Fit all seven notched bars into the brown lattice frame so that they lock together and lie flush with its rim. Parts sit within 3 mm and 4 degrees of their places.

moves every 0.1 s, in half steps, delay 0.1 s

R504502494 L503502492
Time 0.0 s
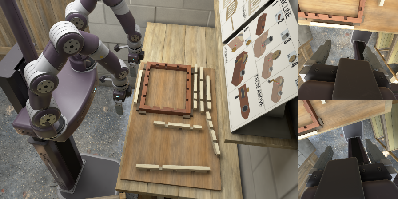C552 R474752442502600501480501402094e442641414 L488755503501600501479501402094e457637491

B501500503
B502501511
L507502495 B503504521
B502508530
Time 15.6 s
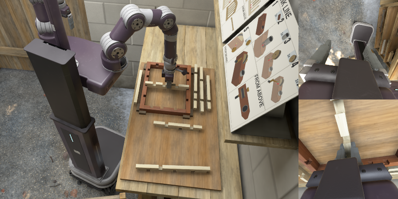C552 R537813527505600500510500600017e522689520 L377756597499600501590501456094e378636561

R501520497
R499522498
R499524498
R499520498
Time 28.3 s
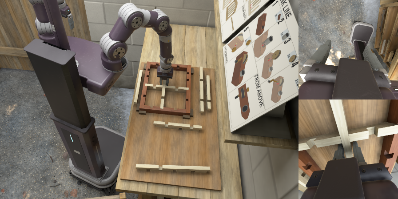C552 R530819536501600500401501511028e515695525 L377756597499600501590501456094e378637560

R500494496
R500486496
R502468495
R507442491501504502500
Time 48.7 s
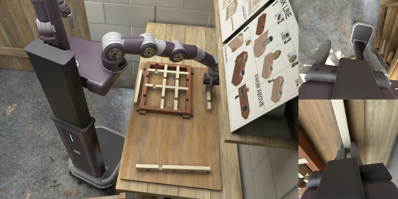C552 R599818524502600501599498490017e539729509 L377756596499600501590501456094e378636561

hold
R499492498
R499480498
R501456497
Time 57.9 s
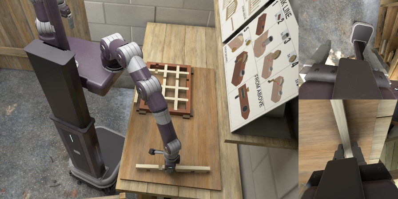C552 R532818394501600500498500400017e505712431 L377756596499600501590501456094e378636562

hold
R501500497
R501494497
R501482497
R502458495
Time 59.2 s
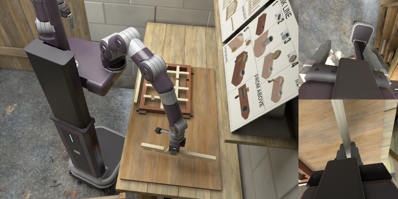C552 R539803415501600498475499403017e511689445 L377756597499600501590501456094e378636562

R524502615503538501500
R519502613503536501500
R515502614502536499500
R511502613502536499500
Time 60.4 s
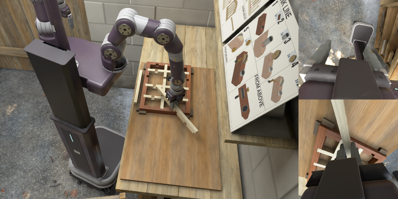C552 R540803486501600499412500452017e520679489 L377756597499600501590501456094e378636562

R464500608503536501500
R458502608502536499500
R453502608502536499500
R449500607502538499500
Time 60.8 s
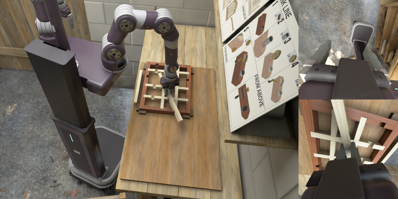C552 R532803509501600499403500476017e517678507 L377756596499600501590501456094e378636561

R443504603503538501500
R441514599503534501500e459512588
R444522588502530499500e455522579 Le500506504
R458522563502522499500
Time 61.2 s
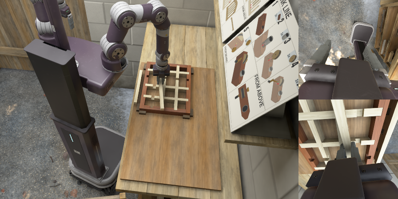C552 R520805530501600499400501502017e508680524 L376756596499600501590501456094e378636561

R475516535502514499500
R490510512
hold
hold
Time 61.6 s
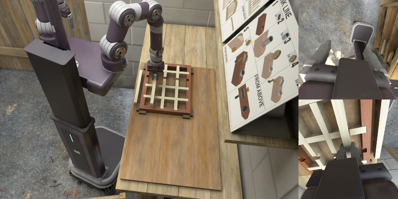C552 R515808537501600500401501511017e506682527 L377756596499600501590501456094e378636561

hold
hold
hold
R502498499
R502496499
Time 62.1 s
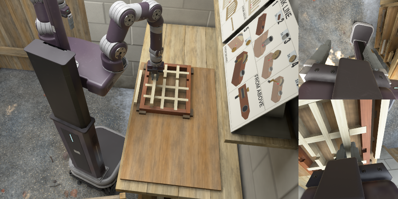C552 R515808537501600500401501511017e506682528 L377756596499600501590501456094e378636561

hold
hold
hold
R502504499501500502500
R503510501
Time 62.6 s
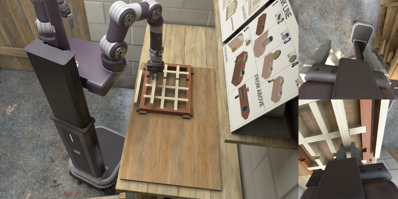C552 R515807537501600500401501511017e506682528 L377756596499600501590501456094e378636561

R503514501
R499518498
R499518498
R501518497
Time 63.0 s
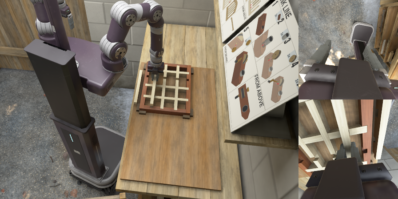C552 R515811538500600500401500511017e507686529 L377756597499600501590501456094e378636561

R501516497e496518501 Le500504511
R501516497
R500518496
R500520496
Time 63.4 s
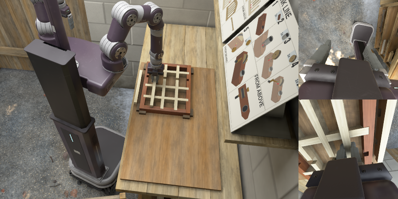C552 R515814538501600500401501511017e507689529 L377756596499600501590501456094e378636561

R501524497501500502500
R499520498
R501512497
hold
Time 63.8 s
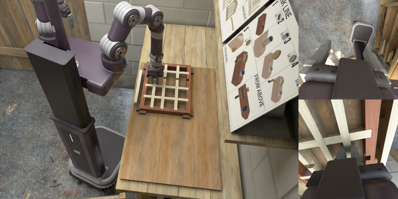C552 R515818538500600500401500510017e508693529 L377756597499600501590501456094e378636561

hold
hold
R501504497503500501510
hold
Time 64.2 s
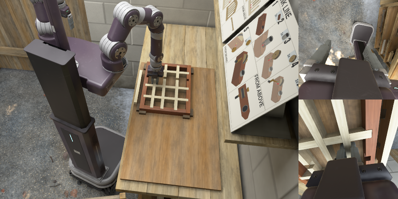C552 R515818538500600500401500510017e507693529 L377756596499600501590501456094e378636561

hold
hold
R499498496
R499492496
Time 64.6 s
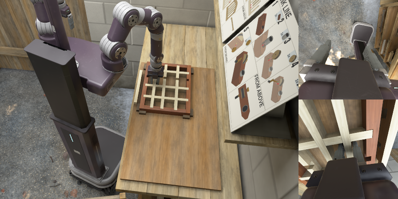C552 R516819538500600500401500510027e506694528 L377756597499600501590501456094e378636561

R500480496
R500460496500496500500
R499444496500490500500
R493448498500470500500
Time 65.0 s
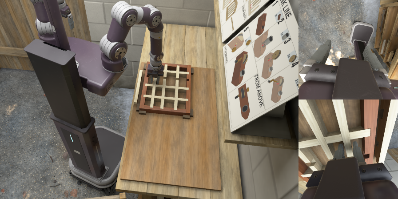C552 R515813538500600501400500509027e505686527 L377756596499600501590501456094e378636561

R486464497500448500500
R481482496501428502500
R479494495501418502500
R477500496501412502500
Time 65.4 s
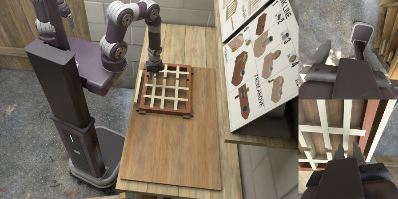C552 R512806538500600501405500469027e502681526 L376756596499600501590501456094e378636561

R475502497501412502500
R475500497500412500500
R477500496500412500500e479500508 Le500504511
R477500496501412502500e481500505
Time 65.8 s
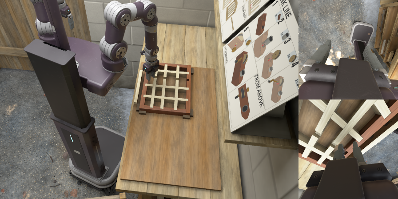C552 R507806537501600500442500418027e498681527 L377756596499600501590501456094e378636561

R477500496501412502500e481500505
R477500496501412502500e481500505
R477500496501412502500e481500507
R477500496501414502500e481500507
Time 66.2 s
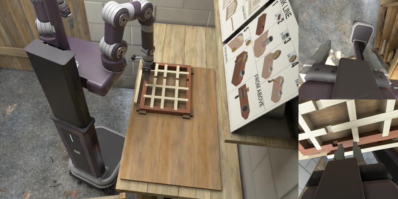C552 R502806537500600500502500400027e494681527 L377756596499600501590501456094e378636561

R476500494501412502500e479500508
R477500496501412502500e482500509
R477500496503412501500e486498518
R477502496503412501500e502496538 Le497498516
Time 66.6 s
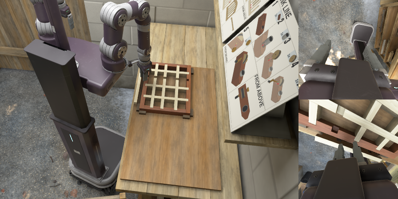C552 R497806537500600500561500421027e491681528 L376756596499600501590501456094e378636561

R477504496501414502500e506500543 Le497502510
R480512497500418500500e496510534
R480518497500426500500
R485520495501446502500
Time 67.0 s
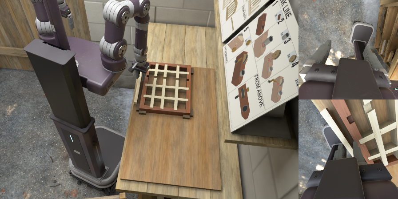C552 R492808537501600500595500470027e491682535 L377756597499600501590501456094e378636561

R492516497501470502500
R499508496500488500500
R501502497502496499500
hold
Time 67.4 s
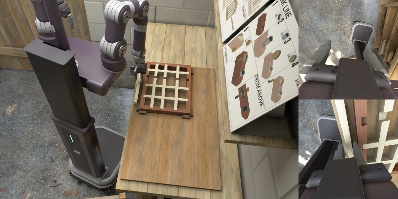C552 R490811537500600500600500490027e491684535 L377756597499600501590501456094e378636561

hold
R500508496
R500516496502502499500
R500526496
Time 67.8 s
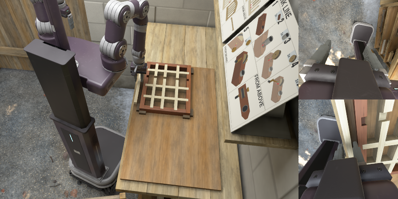C552 R490812537500600501600500490027e491686535 L376756596499600501590501456094e378636561

R501532497
R500530496
R500520496
R501510497
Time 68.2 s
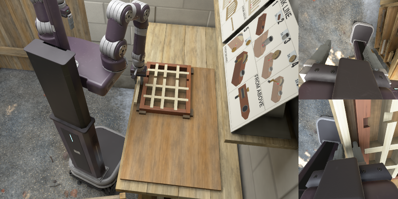C552 R490818536500600501599500489027e492692537 L377756597499600501590501456094e378636561

hold
hold
hold
R501500497500500500473
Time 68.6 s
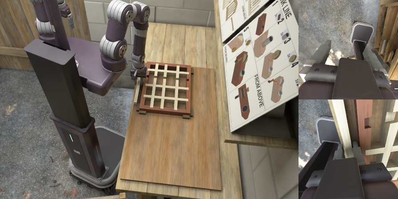C552 R490818536501600501599500489027e492692537 L376756596499600501590501456094e378636561

hold
hold
hold
R501496497
R501488497
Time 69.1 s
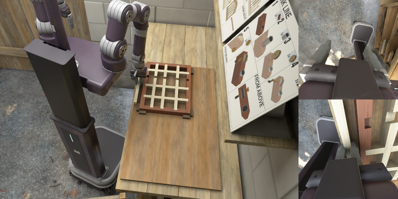C552 R490818536501600501599500489017e492692537 L377756596499600501590501456094e378636561

R503468497
R503444497
R508432499500504500500
R515436499500512500500
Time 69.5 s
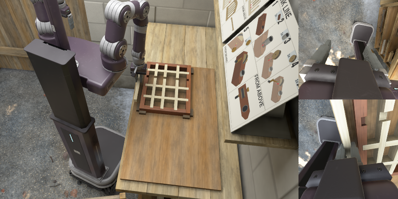C552 R491808537501600502599499488017e491682534 L377756596499600501590501456094e378636561

R533454502500528500500
R558478506499546503500e540478504 Le499506509
R574494510499560503500e562494517 Le500504506
R582500512500568500500e555502509
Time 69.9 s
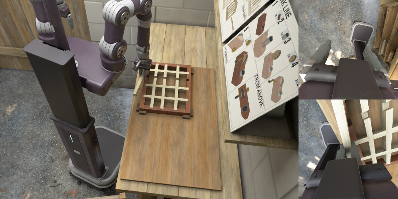C552 R500802538500600501592500460017e499676533 L376756596499600501590501456094e378636561

R583500511499570498500e534506487 Le497504510
R581498510500570500500e519510476 Le498504511
R579498511502568499500e524514480
R581498510502568499500e530514489 Le500504511
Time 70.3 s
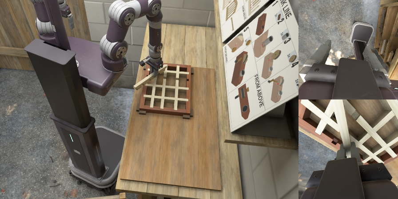C552 R517802541501600501561500421017e506678529 L376756596499600501590501456094e378636561

R585500510500568500500e535516497
R585502510500570500500e537516503
R581510510499568498500e538524505
R576518509499562498500e531536503 Le499506509
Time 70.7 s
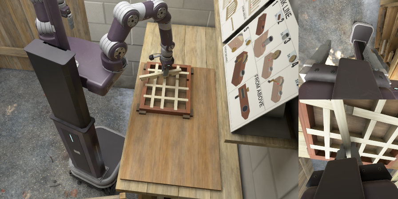C552 R534803544500600500516500401017e514681528 L377756597499600501590501456094e378636561

R558522506499550498500
R537518503502532499500
R519512499502516499500
hold
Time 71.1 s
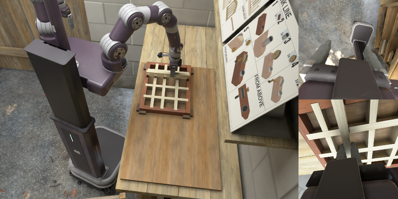C552 R543807545500600500490501401017e518687527 L377756596499600501590501456094e378636561

hold
hold
hold
hold
R499508496
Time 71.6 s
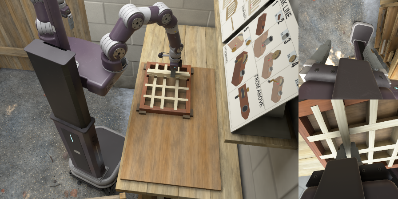C552 R543807545501600501489501401017e518687527 L377756596499600501590501456094e378636561

R497514497
R497518497
R499518496
R500520496
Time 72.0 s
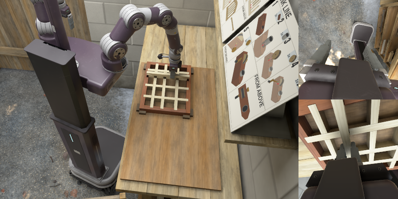C552 R543810545501600500490500401017e519690528 L377756597499600501590501456094e378636561

R501518497
R501518497
R501516497
R501518497
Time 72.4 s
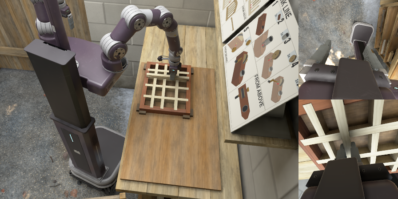C552 R543814545501600500490500401017e520694528 L377756597499600501590501456094e378636561

R501520497
R501522497
R501520497
R501512497
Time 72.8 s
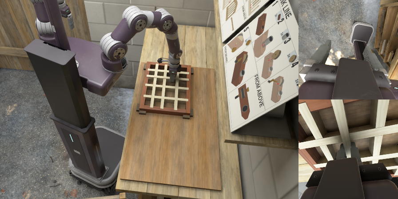C552 R543818545501600500490500401017e521697529 L377756596499600501590501456094e378636561

hold
hold
hold
R501506497499500498523
hold
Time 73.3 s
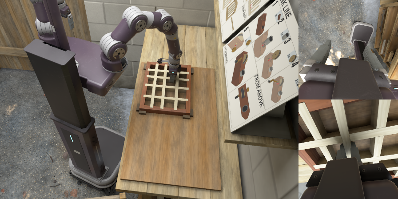C552 R543818545501600500490501401017e521698529 L376756596499600501590501456094e378636561

R501504497500500500500
hold
R499494496
R499488496
